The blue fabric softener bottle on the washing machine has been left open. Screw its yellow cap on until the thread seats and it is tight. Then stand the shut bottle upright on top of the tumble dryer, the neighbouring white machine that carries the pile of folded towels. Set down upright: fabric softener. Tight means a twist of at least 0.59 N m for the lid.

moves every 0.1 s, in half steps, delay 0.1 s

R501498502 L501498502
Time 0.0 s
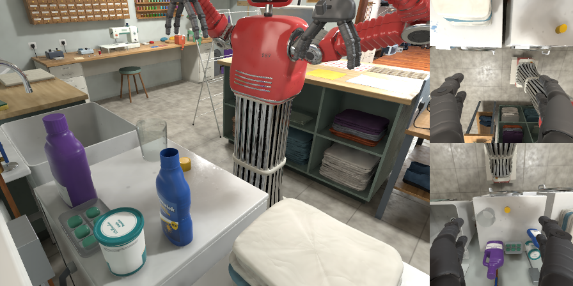C529 R477526488500600500571500429126t518426647i518574647m482574647r482426647e463482567 L573536433500600500429500570126t518574647i518426647m482426647r482574647e644515451

R501500502t500504500i500496500m500496500r500504500 L496500501501498502500
R502504499500498500500t500507500i500493500m500493500r500507500 L490506499503498505500
R499512496500494500500t500510500i500490500m500490500r500510500 L478514496505494511500
R500522493500490500500t500510500i500490500m500490500r500510500 L463524491508490519500
R499530491500486500500t500509500i500490500m500490500r500510500 L450532490511488524500
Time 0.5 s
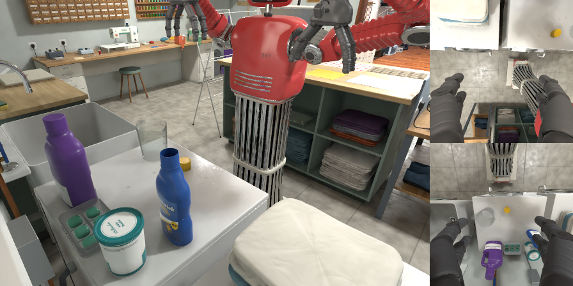C529 R476528487500600500573500432114t518435647i518565647m482565647r482435647e463483567 L569539432494600503427494568126t518574647i518426647m482426647r482574647e643516451

R498534489500484500500t500507500i500489500m500489500r500511500 L443536490515486529500
R499536488500484500500t500505500i500489500m500489500r500511500 L441538491517484529500
R499538488500484500500t500505500i500489500m500489500r500511500e492514491 L442538493519482528500
R499538488500484500500t500506500i500489500m500489500r500511500 L444536492521482527500
R499536491500486500500t500507500i500489500m500489500r500511500 L447534493522484529500
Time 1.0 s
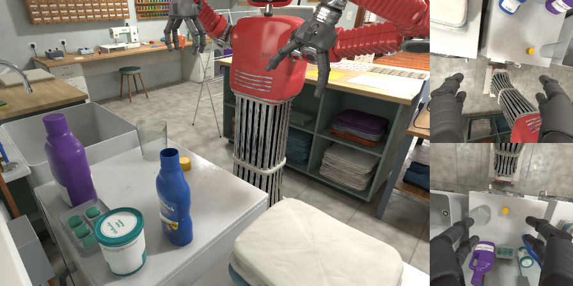C529 R476539484500600500582500443087t518446647i518549647m482549647r482451647e460487564 L553549429469594515423466554126t518574647i518426647m482426647r482574647e643521449

R498536489498486501500t500508500i500496500m500496500r500504500 L449534493521482527500
R499536488498484501500t500509500i500496500m500496500r500504500 L452532494522482526500
R499536488500484500500t500509500i500497500m500497500r500503500 L453530495524482525500
R499538488500484500500t500501500i500493499m500493499r500507499e494520487 L455530494526480524500
R498536489500484500500t500513498i500475495m500475495r500525495e496516491 L458528495525480522500
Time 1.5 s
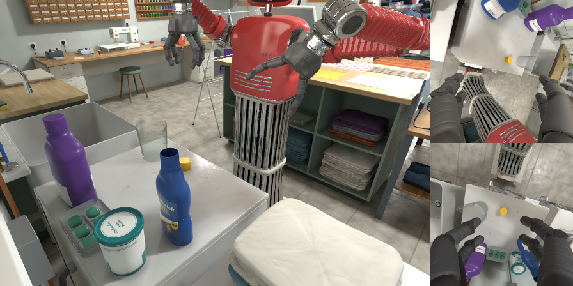C529 R475549480500600500589500455066t518458647i518540647m482540647r482460647e457493560 L538558428445579526427439531126t518574647i518426647m482426647r482574647e643527447

R498538489500484500500t500502500i500499500m500499500r500501500e495518489 L459528496526482521500e501512497
R498536489500484500500t500502500i500505501m500505501r500495501 L461526495526482521500
R498538489500484500500 L462526494526480521500
R499536488498484501500 L466526492525480519500
R501536490498484501500 L467524494526480517500
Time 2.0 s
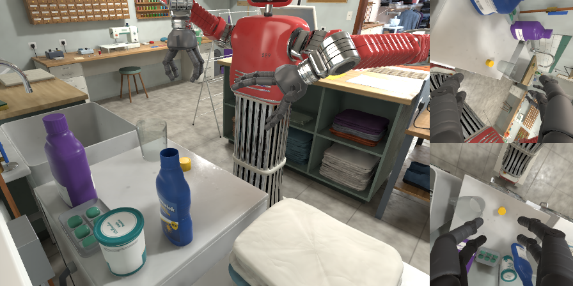C529 R474560477500600500595500470060t518461647i518537647m482537647r482463647e456498557 L526566426426559532438422501126t518574647i518426647m482426647r482574647e643531446

R499536488500486500500 L468522495526480517500
R498536489500486500500e498520487 L468522492526480517500
R498536489500484500500e499518488 L470524491528480517500
R499536488500484500500e497522488 L472524490528480517500
R499536488500484500500e497524488 L474522491527480515500
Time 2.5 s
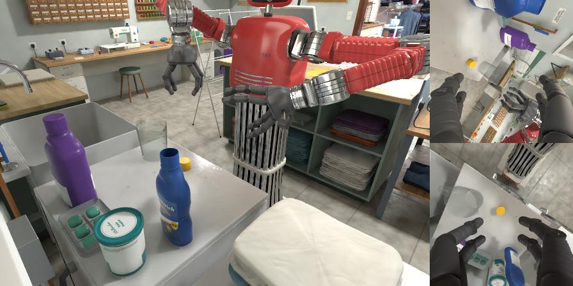C529 R474571473500600500599500484061t518461647i518538647m482538647r482462647e455504553 L517572423413539529453417470126t518574647i518426647m482426647r482574647e640536444

R498538489500484500500e498524487 L473522492527478515500
R498536489500484500500 L474524491526478514500
R499536488498484501500 L476522490526478514500
R499536488498486501500 L478522488526478514500
R499536491500486500500 L479522487528478513500
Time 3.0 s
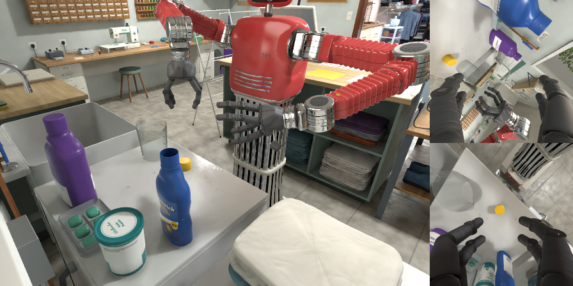C529 R473582470500600500600500499061t518461647i518538647m482538647r482462647e454511549 L509579419404520518473423442126t518574647i518426647m482426647r482574647e638542443

R499538488500484500500 L479524487528478513500
R499538488500484500500 L481524486526478514500
R499536488500484500500e505520487 L481526486528476513500
R498534489498484501500 L483524485527476511500
R499536491498486501500 L485524486527476511500e488542501
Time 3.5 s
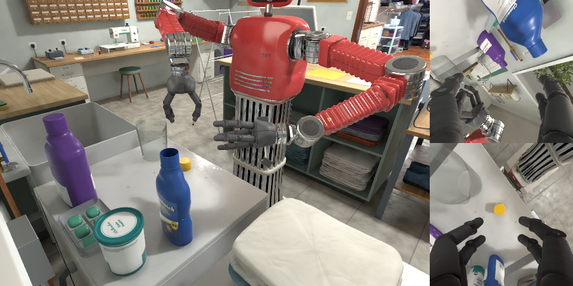C529 R473592467500600501599500514061t518461647i518538647m482538647r482462647e455518545 L504586415400506501496439421126t518574647i518426647m482426647r482574647e635551442

R500540493500488500500 L485526486528474513500e491548504
R499538496500490500500 L485528486526474514500e489550505
R501538497 L489528483525474512500
R502540499 L489528483526474509500
R501540502500498500500 L492528484526474509500
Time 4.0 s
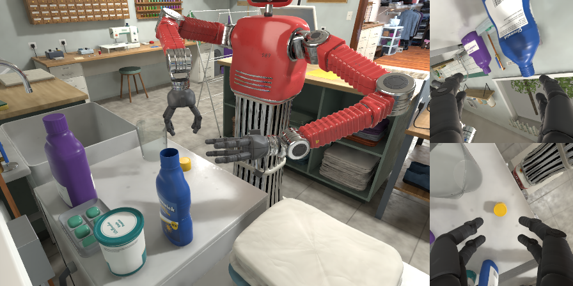C529 R472604465500600500597500522061t518461647i518538647m482538647r482462647e455525543 L500594410403498478521461410126t518574647i518426647m482426647r482574647e631564443

R500540500 L492528484524472510500
R500542500 L492530484524470510500
R501538502e502516496 L493532483524470510500
R501534502 L496532483523470509500
R501524502 L498530487522474507500
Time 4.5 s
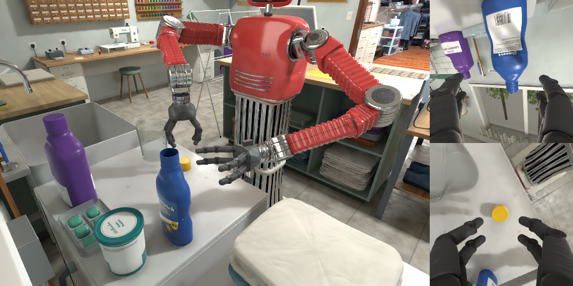C529 R472615465500600500597500523061t518461647i518538647m482538647r482462647e455531541 L497603404412497453547485413126t518574647i518426647m482426647r482574647e626573444

R502518503 L497528488520476508500
R501506502 L498520489514480507500
L499512496509486503500
L502504499506492501500
hold
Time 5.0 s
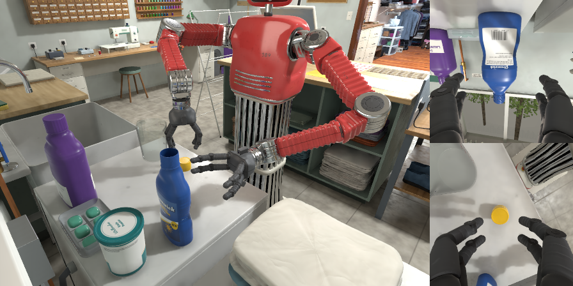C529 R472619465500600500597500523061t518461647i518538647m482538647r482462647e455534541 L497609401422500438562500422126t518574647i518426647m482426647r482574647e620579444

hold
hold
hold
hold
R501494502 L501492502
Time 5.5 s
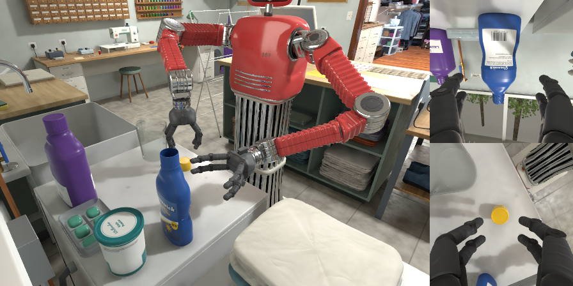C529 R472619465500600500597500523061t518461647i518538647m482538647r482462647e456534541 L497609401422500437563500422126t518574647i518426647m482426647r482574647e620579444

hold
hold
hold
R501508502t500501500 L492496496
R501522504 L481496489500502500500
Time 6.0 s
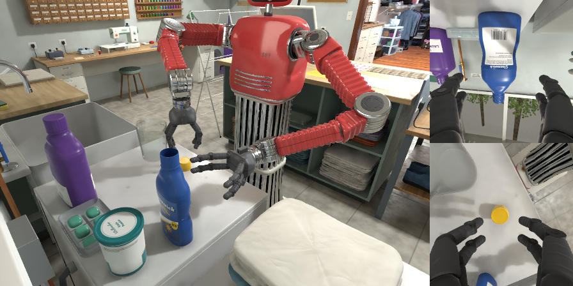C529 R472619465500600500597500523061t518461647i518538647m482538647r482462647e455533541 L497609401422500437563500422126t518574647i518426647m482426647r482574647e620579444

R496540505 L464496479
R494552506 L451498470500504500500
R496552505e502526499 L446498466
R499544503 L448498465500502500500
R501536502498500501500 L453496466
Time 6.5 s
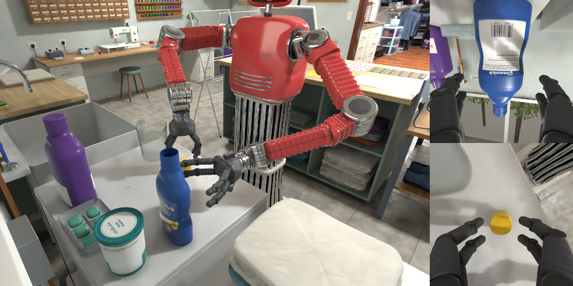C529 R471631466500600500597500523060t518462647i518538647m482538647r482462647e455540540 L485609393420500439561500420126t518574647i518426647m482426647r482574647e610581443

R499528503t500502500i500498500m500498500r500502500 L461496471
R499522503t500505500i500495500m500495500r500505500 L467496476
R501512502t500505500 L474496483t500498500i500502500m500502500r500498500
R503504501t500505500i500495500m500495500r500505500 L483496490t500495500i500505500m500505500r500495500
Rt500505500i500495500m500495500r500505500 L491496494t500495500i500505500m500505500r500495500
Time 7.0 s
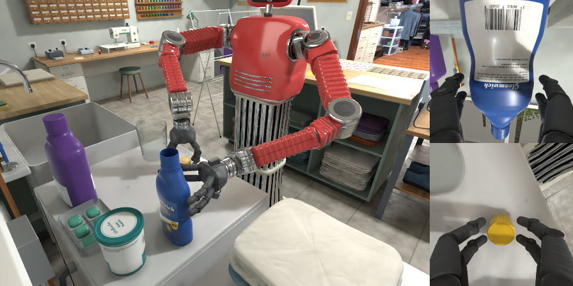C529 R471638466500600500597500523051t518467647i518534647m482534647r482466647e456545539 L475609386420500440560500420126t518572647i518428647m482428647r482572647e598583443

R501498502t500505500i500494500m500494500r500506500 Lt500496500i500505500m500505500r500495500
Rt500506500i500494500m500494500r500506500 L500496500t500497500i500504500m500504500r500496500
Rt500506500i500494500m500494500r500506500 Lt500497500i500504500m500504500r500496500
Rt500506500i500494500m500494500r500506500 Lt500497500i500504500m500504500r500496500
Rt500506500i500494500m500494500r500506500 Lt500497500i500504500m500504500r500496500
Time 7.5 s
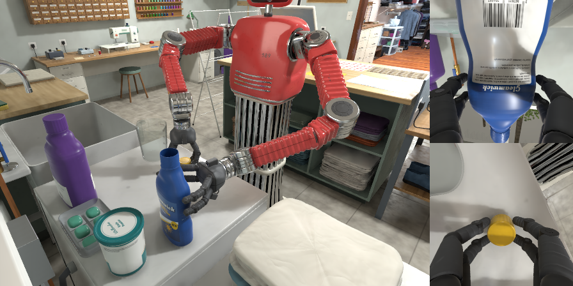C529 R471638466500600500597500523036t518475647i518527647m482527647r482473647e456545539 L475609385420500440560500420115t518566647i518435647m482435647r482565647e597583443

Rt500500499i500494500m500499500r500506500 Lt500497500i500504500m500504500r500496500
Rt500513496i500482494m500482494r500518494 Lt500497500i500504500m500504500r500496500
Rt500525489i500466484m500465484r500533484 Lt500497500i500500499m500499500r500501500
Rt500534483i500456473m500454473r500545473 Lt500497500i500499500
Rm500456475r500544474 Lt500495501i500510502m500510502r500490502
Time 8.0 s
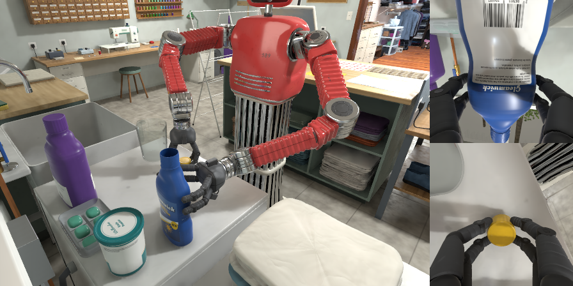C529 R471638466500600500597500523028t519478646i518523647m482524646r482477646e456545539 L475609385420500440560500420108t518562647i518438646m482437647r482563647e597583443

Rt499530485i500457475 Lt500481502i500532501m500533501r500468501
Rr500543475 Lt500467500i500552495m500552495r500449495
Lt500463498i500556491m500556492r500444492
Lt500463498i500555492
L504498502
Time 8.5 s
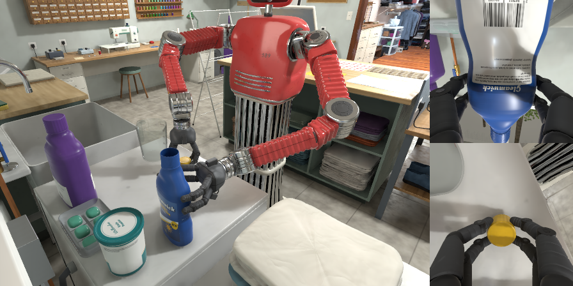C529 R471638466500600500597500523027t519479646i518522646m482523646r482478646e456545539 L475609385420500440560500420102t519559647i518441647m482441647r482559647e597583443

hold
hold
hold
R501484502 L503496501
R501468502 L504492502
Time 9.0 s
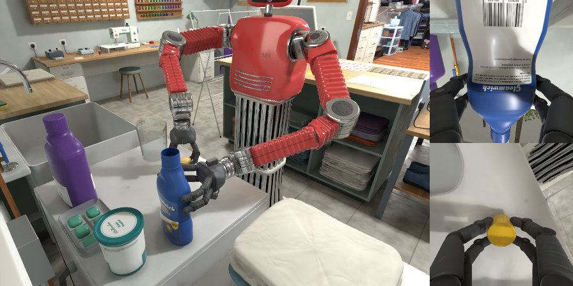C529 R471638466500600500597500523027t519479646i518522646m482523646r482478646e456545539 L475608385420500440560500420102t519559647i518441647m482441647r482559647e597583443

R500442500e494462506 L502484503
R503420501e494450506 L501474509
R501398502e492440513 L502468521498502501500e505492497
R502392503e495442513 L503466537498504501500e514486493
R502390503502496499500e499444513 L504474555501506502500
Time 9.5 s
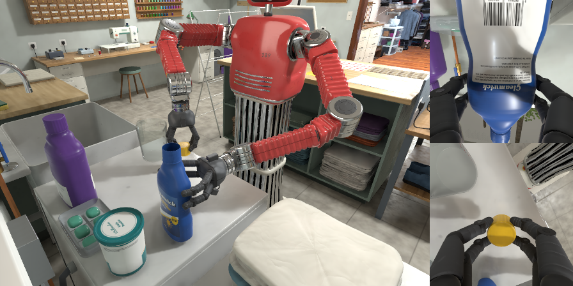C529 R471618466500600500597501523027t519479646i518522646m482523646r482478646e454534542 L475605388420501440560500420102t519559647i518441647m482441647r482559647e599581442

R504392502502488499500e502448511 L505480569499508503500
R504390499500480500500e503450512 L505486579498508501500
R506398501500472500500e506460508 L507490582500508500500
R504400499500466500500e509462506 L504490584500510500500
R506400498502462499500e514464503 L505492583498510501500
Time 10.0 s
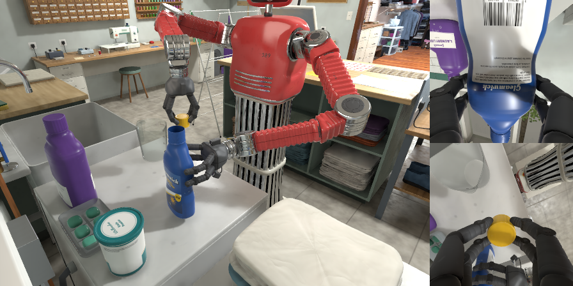C529 R471590465500600500592500540027t519479646i518522646m482523646r482478646e455520545 L476603408416501446554500416102t519559647i518441647m482441647r482559647e604580442

R509400499502462499500e517464500 L505492586498508501500
R512408497500462500500e521468495 L505490583498508501500
R524420486500462500500e532476486 L504490584501510502500
R539434476500462500500e543484474 L505492583501510502500
R551454468500464500500e550492466 L505492583498508501500e497504502
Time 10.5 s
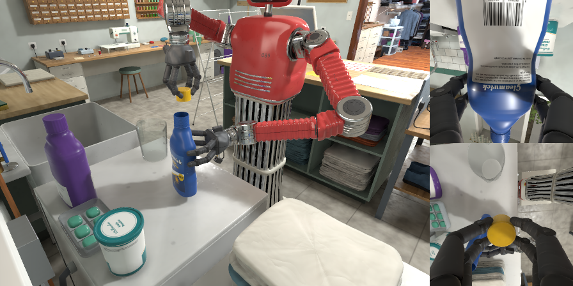C529 R475567463501600500572499570027t519479646i518522646m482523646r482478646e460511544 L476603430412500453547501412102t519559647i518441647m482441647r482559647e607582443

R554470466498468501500 L505492583498508501500e488496496
R543482474498478501500i501457475m501457476r501543475 L505492586500510500500i501555492m501554493r501445493e486498497
R526490485500488500500 L504492582500510500500i501555492m501554493r501445493e489508502
R514492493500494500500i501457475m501457477r501543475 L504492574500508500500i501555492m501554493r501445493e485506503
R507496500i501457475m501457477r501543475 L505492564498506501500i501555492m501554493r501445493e479496497
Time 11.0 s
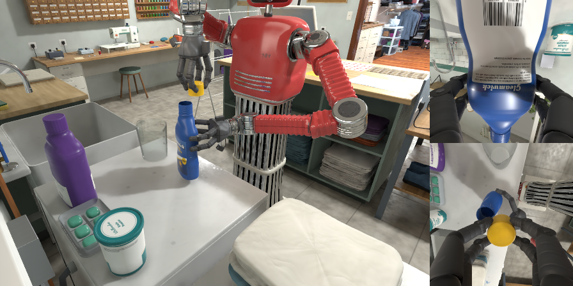C529 R486561455501600501555499584027t519479646i518522646m482523646r482478646e472511536 L477602452408500460540500408102t519559647i518441647m482441647r482559647e605583443

Ri501457475m501457477r501543475 L504492545498504501500t498464498i501555492m501554493r501445493e482494498
Ri501457475m501457477r501543475 L501492531500504500500i501555492m501554493r501445493e490498499
Ri501457475m501457477r501543475 L501494516i501555492m501554493r501445493e496500501
Ri501457475m501457477r501543475 Li501555492m501554493r501446493
Ri501457475m501457477r501543475 Li501555492m501554493r501446493
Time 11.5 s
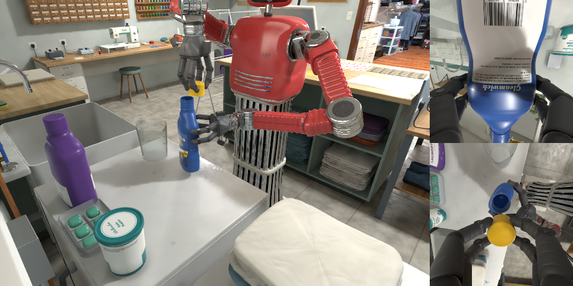C529 R486561455500600500555499584027t519479646i518522646m482523646r482478646e473511536 L477602461407501463537500407102t519559647i518441647m482441647r482559647e601582443

Ri501457475m501457477r501543475 Li502555492m502554493r502445493
Ri501457475m501457477r501543475 Li502555492m502554493r502445493
Ri502457475m502457477r502543475 Li502555492m502554493r502445493
Ri502457475m502457477r502543475 Li502555492m502554492r502445492
Ri502457475m502457477r502543475 Li502555492m502554492r502445492
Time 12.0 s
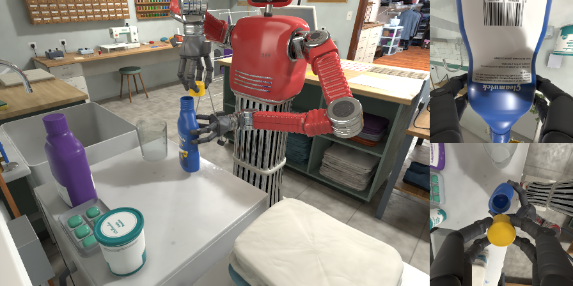C529 R486561455500600500555499584027t519479646i518522646m482523646r482478646e472511536 L477602461407500463537500407102t519559647i518441647m482441647r482559647e601582443

Ri502457475m502457477r502543475 Li502555492m502554493r502445493
R493498507i502457475m502457477r502543475 Li502555492m502554493r502445493
R483500514i502457475m502457477r502543475 Li502555492m502554493r502445493
R476502521i502457475m502457477r502543475 Li502555492m502554493r502445493
R472502523i502457475m502457477r502543475 Li502555492m502554493r502445493
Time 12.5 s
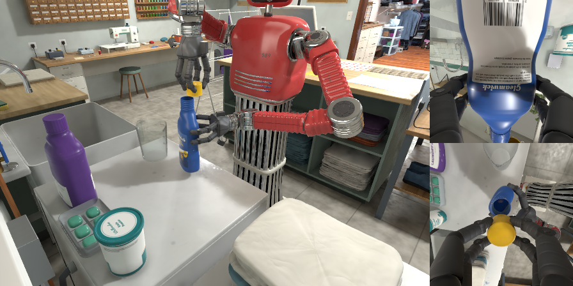C529 R483562457500600500555499584027t519479646i518522646m482523646r482478646e470511537 L477602461407501463537500407102t519559647i518441647m482441647r482559647e601582443

R477502520i502457475m502457477r502543475 Li502555492m502554493r502445493
R481504515i502457475m502457477r502543475 Li502555492m502554493r502445493
R488504511i502457475m502457477r502543475 Li502555492m502554493r502445493
R492504510i502457475m502457477r502543475 Li502555492m502554493r502445493
R497504507t498529486i502457475m502458477r502543475 Li502555492m502554493r502445493
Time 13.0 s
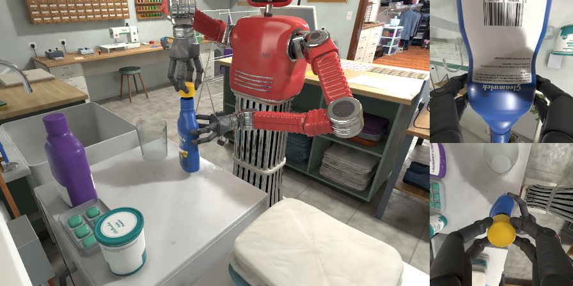C529 R477563461501600500555499584027t519479646i518522646m482523646r482478646e464511541 L477602461407501463537500407102t519559647i518441647m482441647r482559647e601582443

R501504504i502457475m502458477r502543475 Li502555492m502554493r502445493
R504506502i502457475m502457477r502543475 Li502555492m502554493r502445493
R504506502i502457475m502457477r502543475 Li502555492m502554493r502445493
R501506502i502457475m502457477r502543475 Li502555492m502554493r502445493
R501506502i502457475m502457477r502543475 Li502555492m502554493r502445493
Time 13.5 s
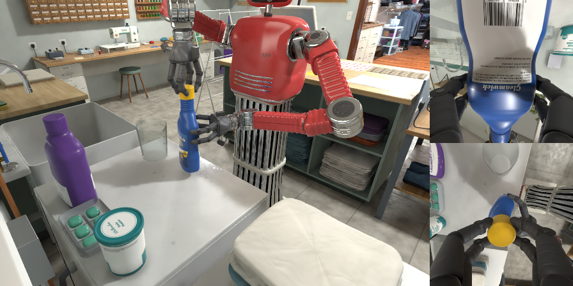C529 R477566461500600500555499584027t519479646i518522646m482523646r482478646e463512542 L477602461407501463537500407102t519559647i518441647m482441647r482559647e601582443

R502508503i502457475m502457477r502543475 Li502555492m502554493r502445493
R502506503i502457475m502457477r502543475 Li502555492m502554493r502445493
Ri502457475m502457477r502543475 Li502555492m502554493r502445493
Ri502457475m502457477r502543475 Li502555492m502554493r502445493
R504496502i502457475m502457477r502543475 Li502555492m502554493r502445493
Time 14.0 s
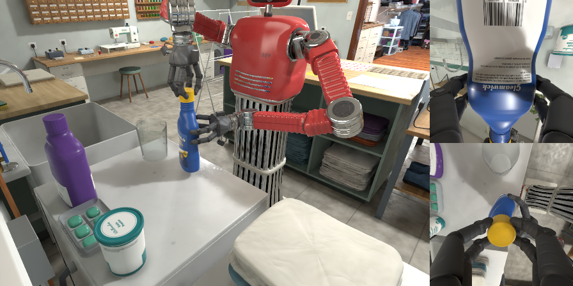C529 R477568461500600500555499584027t519479646i518522646m482523646r482478646e462513542 L477602461407501463537500407102t519559647i518441647m482441647r482559647e601582443

Ri502457475m502457477r502543475 Li502555492m502554493r502445493
Ri502457475m502457477r502543475 Li502555492m502554493r502445493
Ri502457475m502457477r502543475 Li502555492m502554493r502445493
Ri502457475m502457477r502543475 Li502555492m502554493r502445493
Ri502457475m502457477r502543475e502492503 Li502555492m502554493r502445493
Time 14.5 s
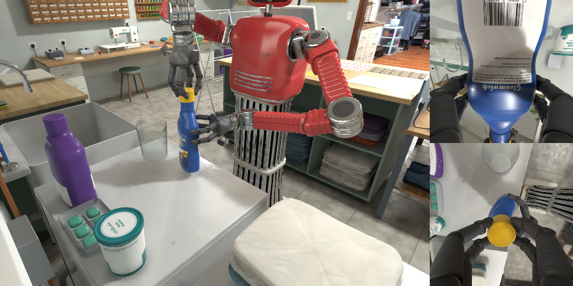C529 R477568461500600500555499584027t519479646i518522646m482523646r482478646e462513541 L477602461407501463537500407102t519559647i518441647m482441647r482559647e601582443

Ri502457475m502457477r502543475 Li502555492m502554493r502445493
Ri502457474m502457477r502543475 Li502555492m502554493r502445493
Ri502457474m502457477r502543475 Li502555492m502554493r502445493
Ri502457474m502457477r502543475 Li502555492m502554493r502445493
R502502503i502457475m502457477r502543475 Li502555492m502554493r502445493
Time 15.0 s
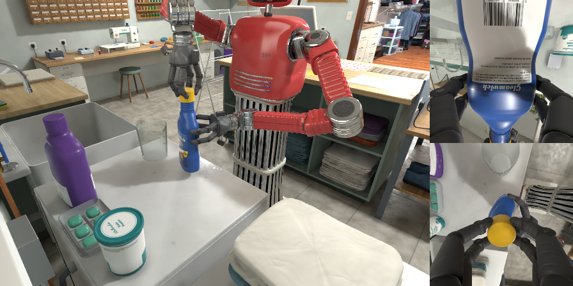C529 R477568461500600500555499584027t519479646i518522646m482523646r482478646e462512542 L477602461407501463537500407102t519559647i518441647m482441647r482559647e601582443

R502512503i502457475m502457477r502543475 Li502555492m502554493r502445493
R502518503i502457474m502457477r502543475 Li502555492m502554493r502445493
R502520503i502457474m502457477r502543475 Li502555492m502554493r502445493
R502514503500514500500i502457474m502457477r502543474 Li502555492m502554493r502445493
R504508502500540500500i502457474m502457477r502543474 Li502555492m503554493r503445493
